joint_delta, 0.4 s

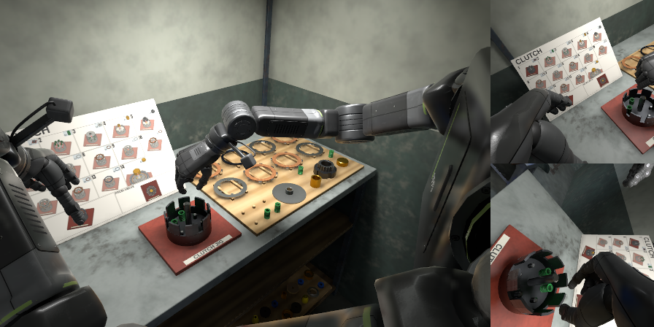R joints 51 34 -56 93 49 -58 -16, 560 -119 880, 29 -16 -94, 53 85 2, 14, tips 15 27 124, 15 68 126, 6 44 73, -10 41 66, -21 39 59. L joints 57 20 -20 75 57 -89 0, 594 148 1013, -17 -30 -94, -87 49 0, 96, tips 15 12 123, 21 -106 124, 4 -106 125, -13 -107 122, -28 -104 102. Torso joints 323. Base. Camera 132 371 1349, 41 -74 -52, -87 -50 2

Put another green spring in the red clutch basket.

R400640548665497486624501t500499500i500501500m500500501r500501500l501500500 L500500500499500500499500 B500500500
